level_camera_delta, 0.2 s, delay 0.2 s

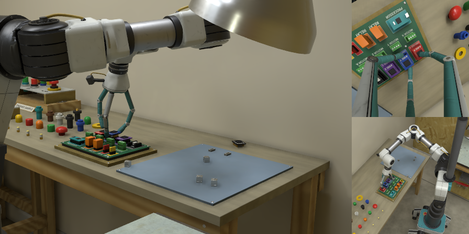R -206 373 1462, -15 97 20, 22 -17 96, 50, tips 0 -29 200, 31 18 199, -25 14 200. Base. Camera 418, 0 22 98, 100 -2 0

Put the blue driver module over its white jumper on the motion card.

R500501500500500500501t500499500i500501500m500500501 B500500500
